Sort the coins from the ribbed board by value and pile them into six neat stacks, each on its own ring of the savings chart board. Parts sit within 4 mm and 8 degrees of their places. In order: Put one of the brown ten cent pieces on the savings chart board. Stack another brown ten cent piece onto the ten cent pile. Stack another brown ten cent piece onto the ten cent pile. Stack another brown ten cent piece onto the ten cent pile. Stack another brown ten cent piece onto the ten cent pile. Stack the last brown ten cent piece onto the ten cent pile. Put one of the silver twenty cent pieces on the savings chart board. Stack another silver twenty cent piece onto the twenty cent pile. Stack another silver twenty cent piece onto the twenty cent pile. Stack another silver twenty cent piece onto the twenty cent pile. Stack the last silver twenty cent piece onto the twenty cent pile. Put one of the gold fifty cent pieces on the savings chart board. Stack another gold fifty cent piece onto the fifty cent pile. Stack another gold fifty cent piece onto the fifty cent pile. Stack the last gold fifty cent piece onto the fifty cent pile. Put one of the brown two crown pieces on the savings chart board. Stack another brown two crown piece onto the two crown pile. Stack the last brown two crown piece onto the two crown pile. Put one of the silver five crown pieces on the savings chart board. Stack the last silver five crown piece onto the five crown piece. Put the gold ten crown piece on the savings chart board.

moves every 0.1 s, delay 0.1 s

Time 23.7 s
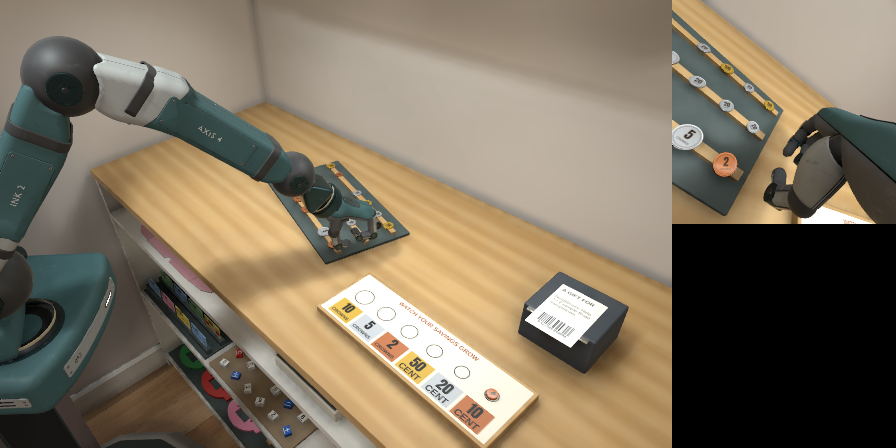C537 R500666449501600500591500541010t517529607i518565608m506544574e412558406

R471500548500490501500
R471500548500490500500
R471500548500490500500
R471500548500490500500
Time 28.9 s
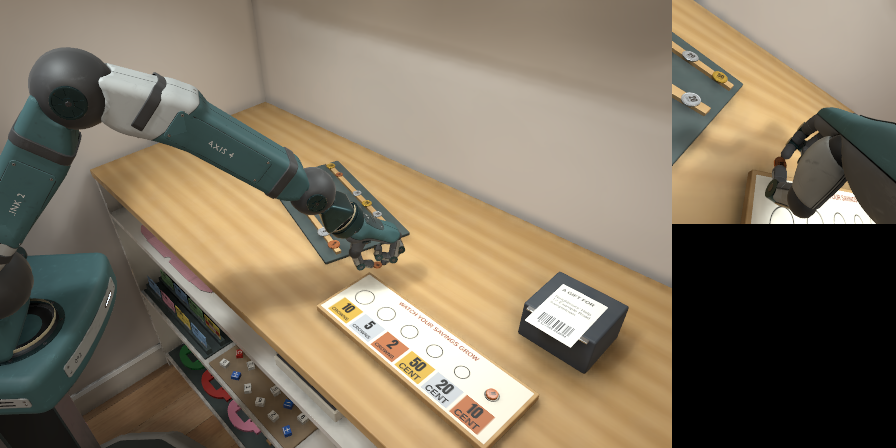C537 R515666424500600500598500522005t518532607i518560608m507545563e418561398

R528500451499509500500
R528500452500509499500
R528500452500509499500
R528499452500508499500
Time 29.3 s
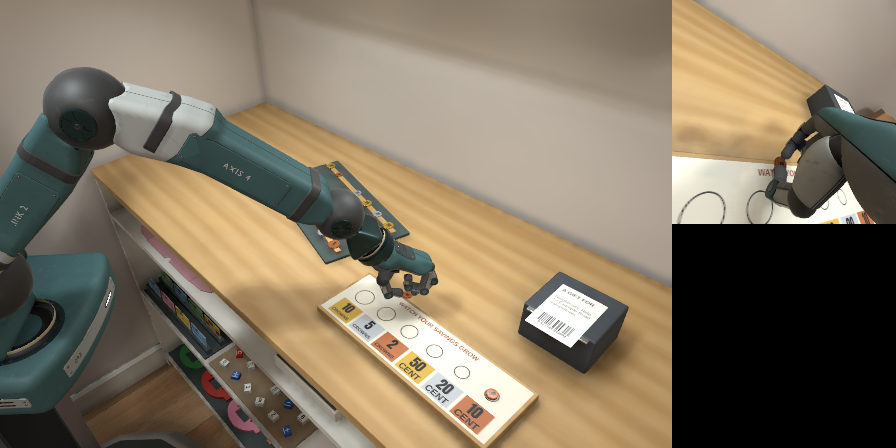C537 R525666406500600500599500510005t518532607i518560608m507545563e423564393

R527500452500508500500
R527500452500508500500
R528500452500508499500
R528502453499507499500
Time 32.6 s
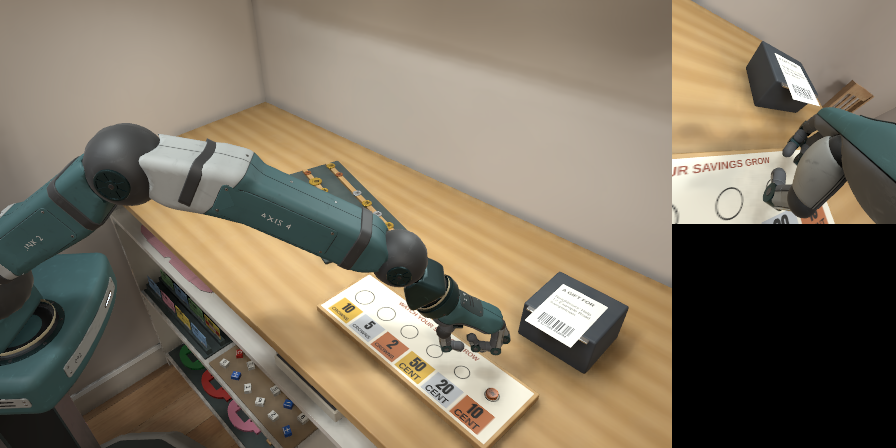C537 R544666380500600500600500495010t518529607i517564608m507544574e434577382

R481500552500492500500
R482500552500491501500
R482501552500491501500
R481500552500491500500
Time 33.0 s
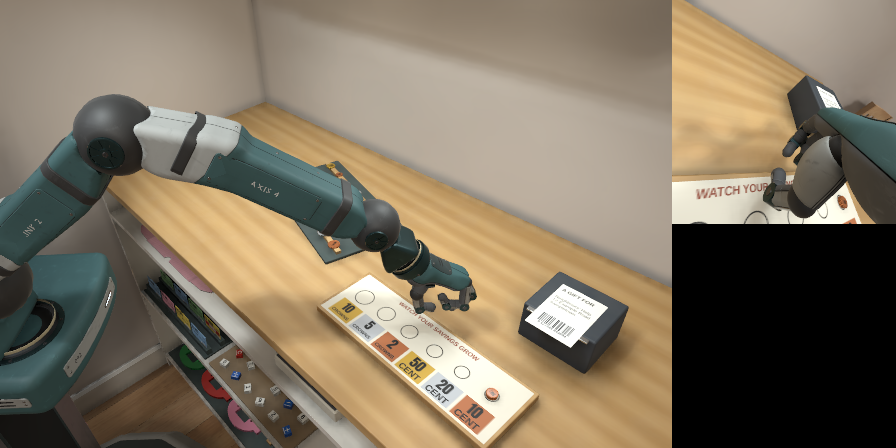C537 R536666402500600500600500508010t518529607i517564608m507544574e430572390

R481500552500491500500
R482500552501491500500
R481500553501491500500
R481499553500491501500
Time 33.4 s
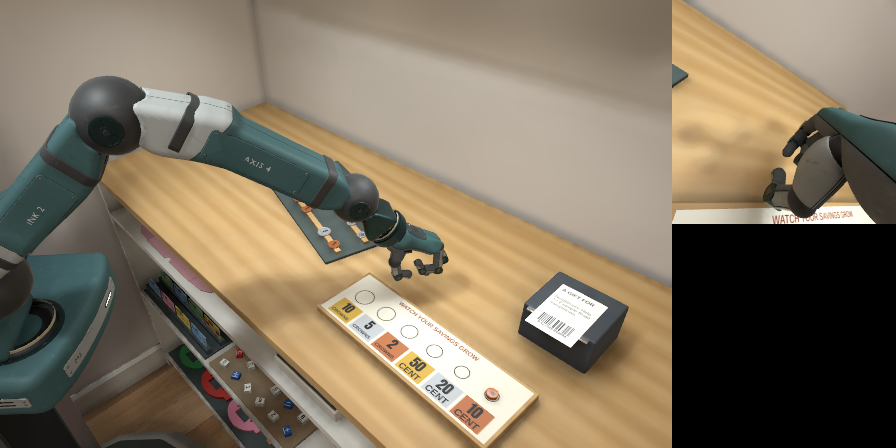C537 R528666427501600500597499523010t518529607i517564608m507544574e425568400

R481500552500491501500
R481501552500491500500
R480500552501491500500
R480500552500491500500
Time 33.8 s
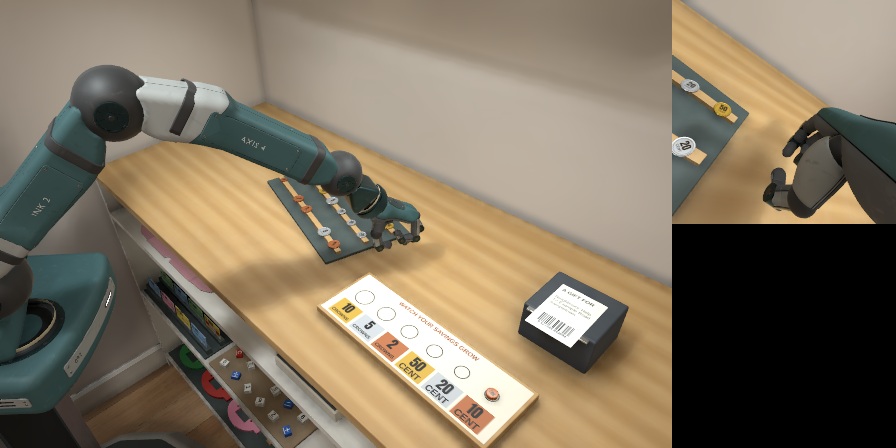C537 R521666446500600500594500535010t518529607i517564608m507544574e423568407

R481500552500491500500
R481500553500491500500
R481500552500491500500
R481499552500491500500
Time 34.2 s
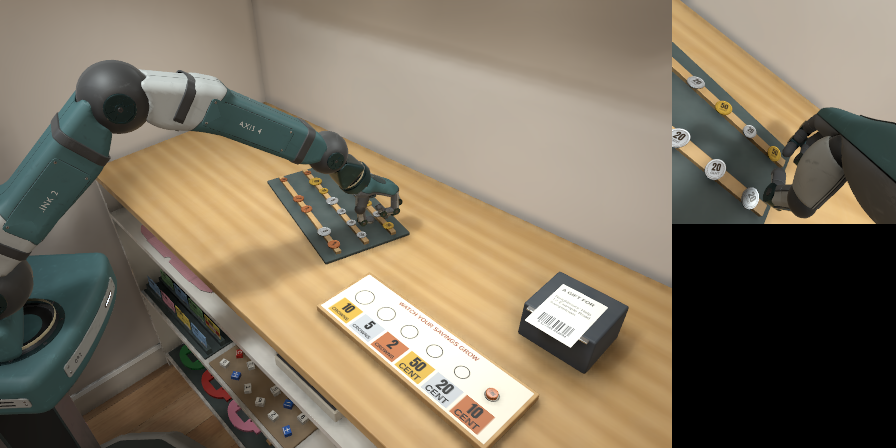C537 R513666468500600500588500547010t518529607i517564608m507544574e421570415

R480500552501492500500
R480500552501492500500
R480500552500492500500
R481500552500492500500
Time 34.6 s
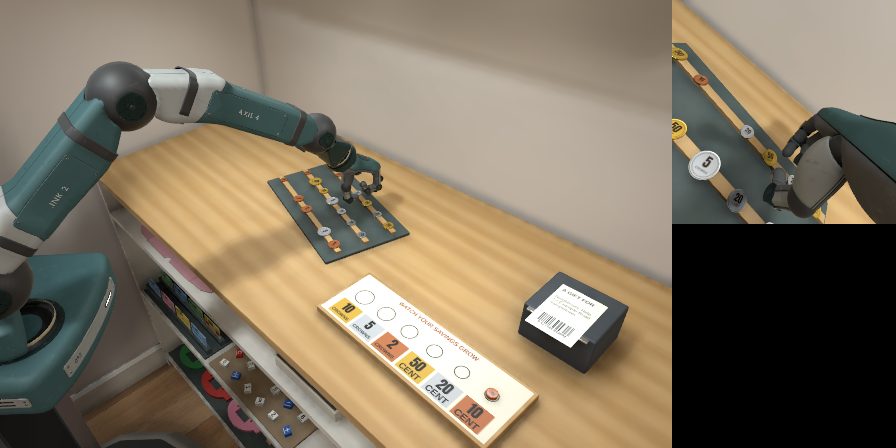C537 R505666490500600500581500558010t518529607i517564608m507544574e420574424

R480503551500492500500
R480505550501492500500
R483506545501493500500
R486506537501495500500
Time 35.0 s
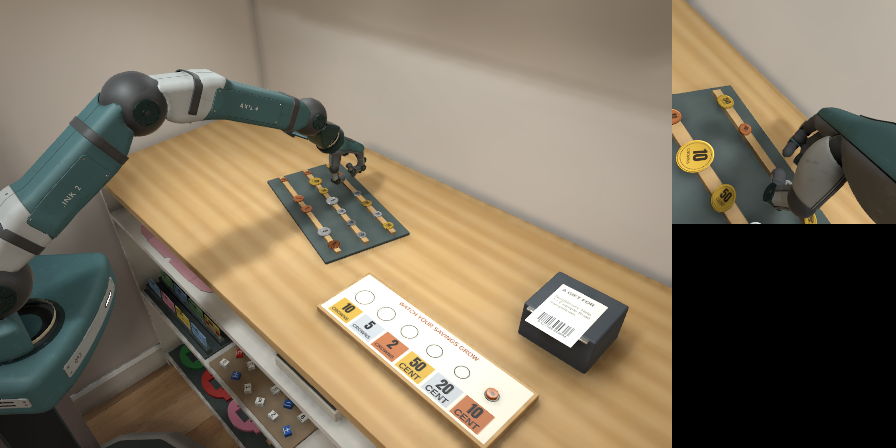C537 R498667512500600499574501568010t518529607i517564608m507544574e419582434

R490506526501496500500
R493505516
R496503508
hold
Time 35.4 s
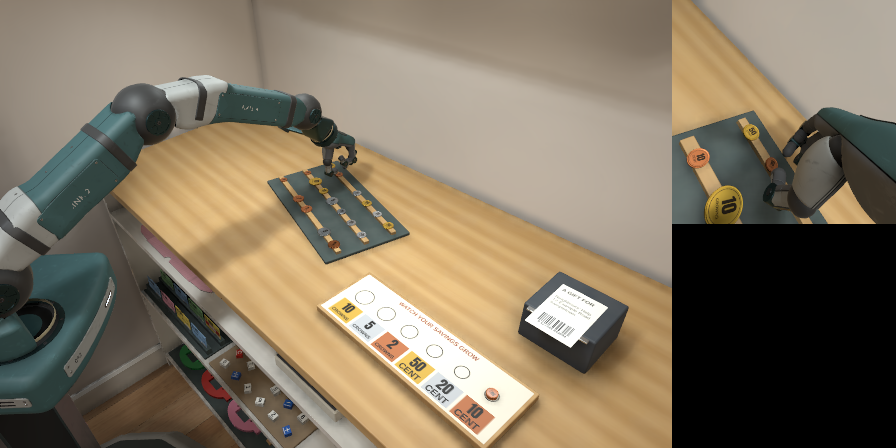C537 R493670524500600500570500572010t518529607i517564608m507544574e418588440

hold
R500500500
R500501500
R500504500
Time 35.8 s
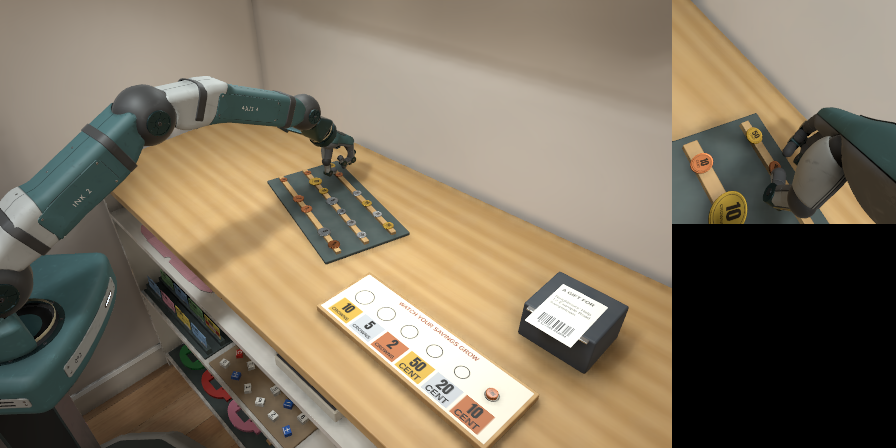C537 R493670524500600500570500572010t518529607i517564608m507544574e418589441

R500507500
R500507500
R500505500
hold
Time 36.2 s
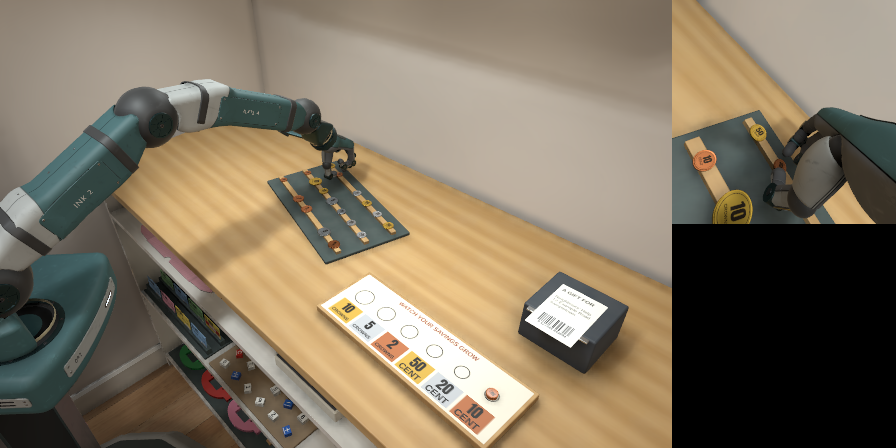C537 R493673525500600500570500572010t518529607i517564608m507544574e418590441

hold
Rt500505500i501494500
hold
Ri501494500
Rt500500499i500499499
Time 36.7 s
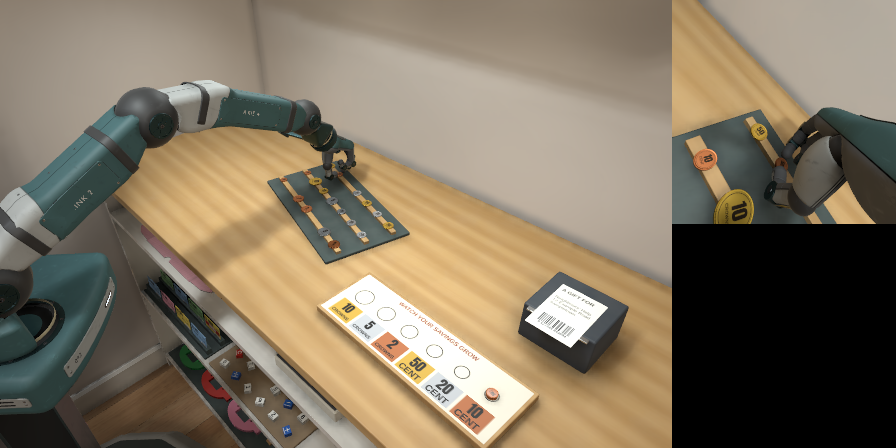C537 R493673525500600500570500572005t518532607i518560609m507544574e418590441

Rt500501498i500497498
Rt500503497i501495497m500500497
Rt500505497i501494497
R500496499m500500497
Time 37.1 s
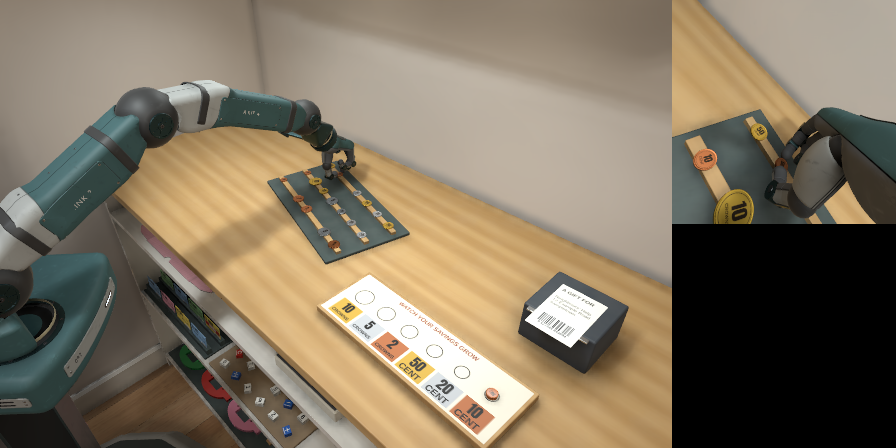C537 R493673525500600500570500572005t518532606i518560608m507544573e418590441

R500492499m500500497
R502489495m500500497
R504488490500501500500m500500497
R507488480500503500500
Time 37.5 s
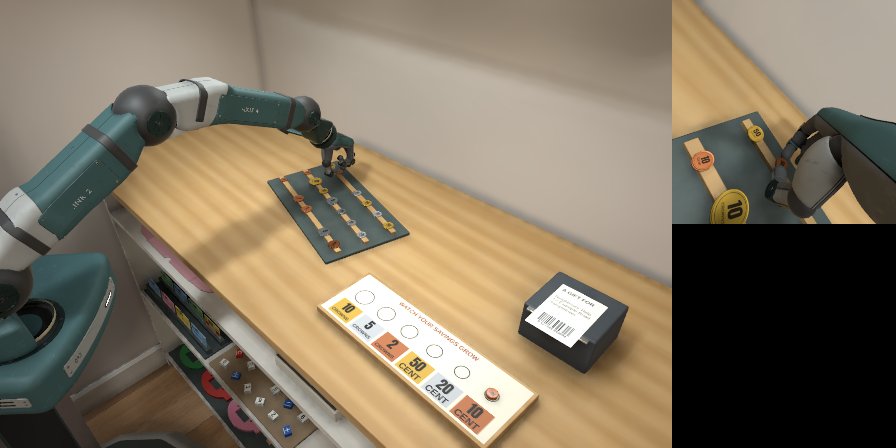C537 R493670524500600500570500572005t518532607i518560608m507544569e418588440

R511489470500504500500m500500497
R515493460500506500500
R517497453500507500500m500500497
R519499449499508500500
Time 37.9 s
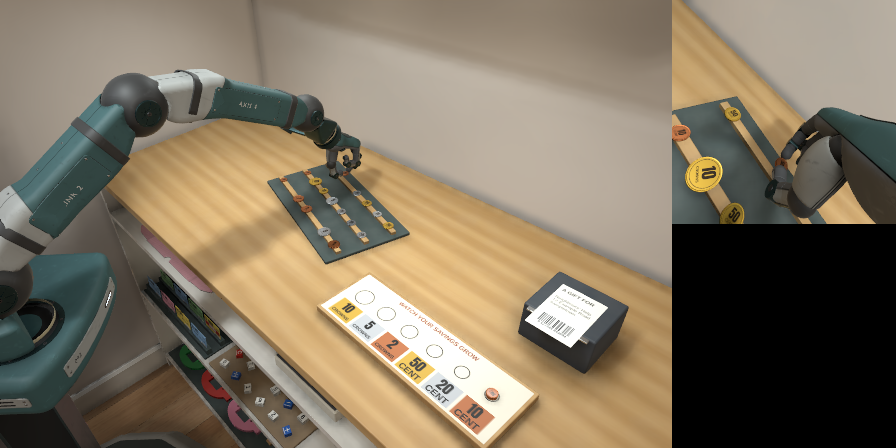C537 R498666512500600500574500567005t518532607i518560608m507544565e418581434

R519500449499508500500
R519500449500508500500m500501499
R519500448500509500500
R520500448499509501500
